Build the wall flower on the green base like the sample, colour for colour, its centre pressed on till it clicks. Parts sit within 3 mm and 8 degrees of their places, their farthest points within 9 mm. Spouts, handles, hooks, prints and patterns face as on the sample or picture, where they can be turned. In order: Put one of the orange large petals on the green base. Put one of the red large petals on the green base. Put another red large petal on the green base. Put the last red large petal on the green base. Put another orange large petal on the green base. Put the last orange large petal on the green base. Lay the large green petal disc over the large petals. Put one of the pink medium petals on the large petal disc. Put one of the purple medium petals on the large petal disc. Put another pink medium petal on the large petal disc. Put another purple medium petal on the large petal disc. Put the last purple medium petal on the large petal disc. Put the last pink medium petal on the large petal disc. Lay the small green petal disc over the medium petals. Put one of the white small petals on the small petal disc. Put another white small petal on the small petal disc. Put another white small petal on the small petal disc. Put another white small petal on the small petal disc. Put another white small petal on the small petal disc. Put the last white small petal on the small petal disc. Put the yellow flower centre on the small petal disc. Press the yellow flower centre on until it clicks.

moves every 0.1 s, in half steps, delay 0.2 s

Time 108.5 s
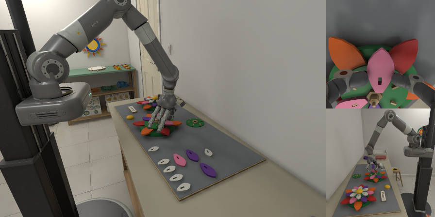C524 R501625489489599502446496416036t500468658i530614666m500528661r470614665e452476475

hold
hold
hold
R500504498
R500506496500502500500
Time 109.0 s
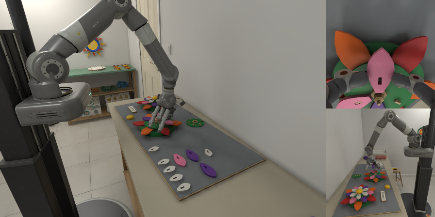C524 R501626489489599503447497415036t500468658i530614666m500528661r470614665e453476475

R500508496
R500506498
R500504502
R500502504
R498504504
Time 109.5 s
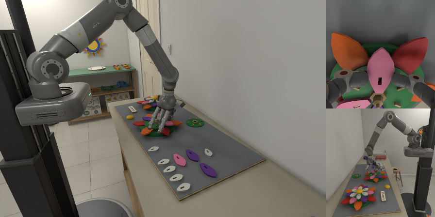C524 R501627489489599503446497416036t500468658i530614666m500528661r470614665e453477475

R498504502
R498504500
R500506498
R500506498
R500506500
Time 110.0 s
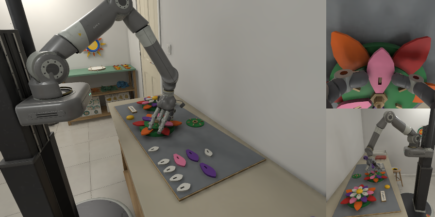C524 R500629489489599503446497416036t500468658i530614666m500528661r470614665e454478476

hold
hold
Rt500501499i500504497m500498499
Ri500501499m500499500
R500500498t500499500i500499500m500501500
Rt500498500i500499501m500502500
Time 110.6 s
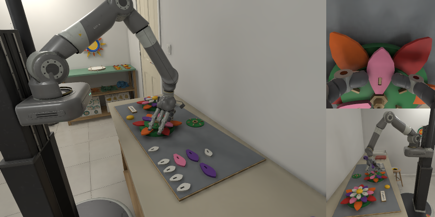C524 R500629489489599503446497416036t500468658i530615665m500528660r470614665e454478476

Rt500496500i500497502m500504500
Ri500501500m500505500r500502498
Ri500506495r500506496
Ri500510492r500508494
R500498500i500509493r500506495
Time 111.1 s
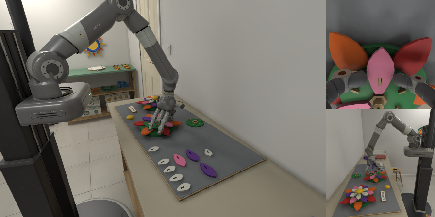C524 R500629489489599503446497416044t500465658i530614666m500532660r470615664e454478476

R500492500r500504497
R502488498i500502498
R505486492i500502498
R510488481500504500500r500501499
R519486462500508500500i500504496
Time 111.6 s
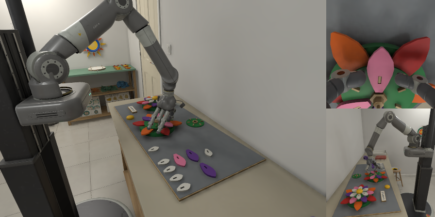C524 R501628489489599503446497416046t500464658i530622660m500533660r470624657e453477475

R527482444498510500500
R539482420498512500500
R548488404500516500500i500504496
R553494393500518500500
R555498387498520500500
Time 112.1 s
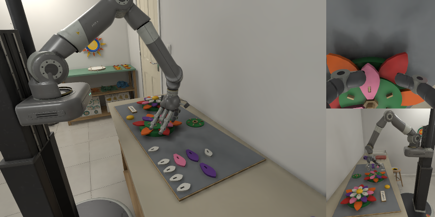C524 R510623471490599503437496422046t500464658i530622659m500533660r470625657e458475467

R555500387498520502500
R557502387498518500500
R557504387498518500500
R555508387498520500500e543530440
R555516387498520500500
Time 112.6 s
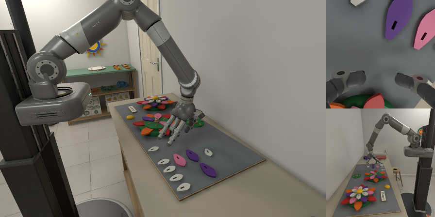C524 R525623439489599504424494435046t500464658i530622659m500533660r470625657e469480453

R555522389498520500500
R550524397498518500500
R545526410500516498500
R534526429500512498500
R526522448498508500500
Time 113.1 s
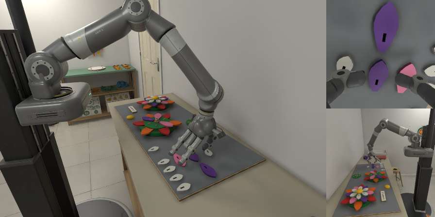C524 R538628413489599504415493449046t500464658i530622659m500533660r470625657e481493437

R516516471498504498500
R507512487500502498500
hold
R500502498
R500500500
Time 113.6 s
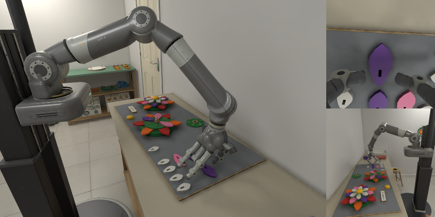C524 R543633402489599505412493454046t500464658i530622659m500533660r470625657e484499432

hold
hold
R500508502
R498516502
R498520500
R500518500
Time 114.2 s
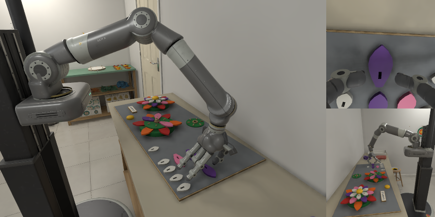C524 R543635403490599505412493454046t500464658i530622659m500533660r470625657e484500432

R500512500
R500508500t500502500i500503497m500495500
R500506500t500503500
R500504500m500495500
Rt500506500m500495500
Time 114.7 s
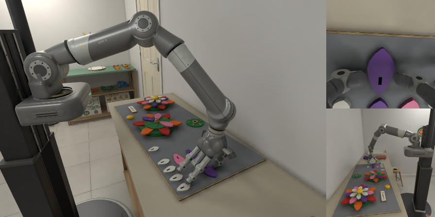C524 R543638403490599505412493453041t500466658i530621660m500530660r470625657e485503432

hold
R498498500t500502500m500499500
Rt500500499i500502498m500497498r500497502
R500500500i500500499m500496498r500494505
Rt500501499i500499500m500496498r500493506
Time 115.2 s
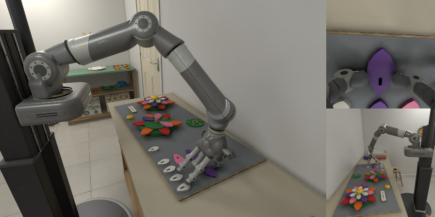C524 R543639403490599505412493454036t500468658i530620661m500528661r470623658e485503432

R500498500
R500492500i500502498m500497499r500495504
R500486502
R497476510500498500500
R492464521500492500500
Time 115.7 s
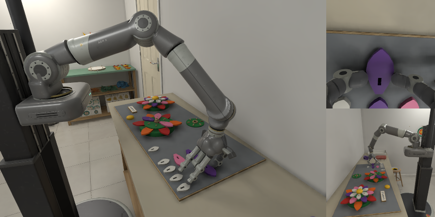C524 R543637403490599505412493454036t500468658i530615665m500527660r470616664e485502432

R483454540500482500500
R475450558500474500500
R467450583500464500500
R460452600500458502500
R455454610500452502500
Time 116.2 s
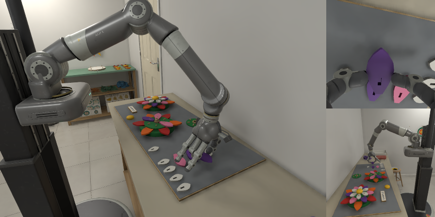C524 R538625416490599503423494437036t500468658i530614666m500527660r470615665e478488440

R454460616500450502500e452448548
R454472618500450502500
R454482616500450502500
R454494616500450502500
R452504618502450502500
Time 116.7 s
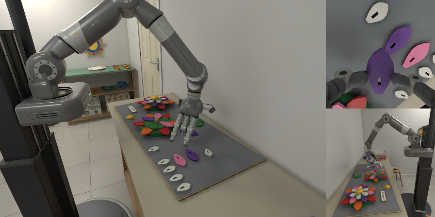C524 R525616448489599498461493408036t500468658i530614666m500527660r470615665e465475455

R452512616502450502500
R452516616500450502500
R454520618500450502500
R454522616502450502500
R457522606502454500500
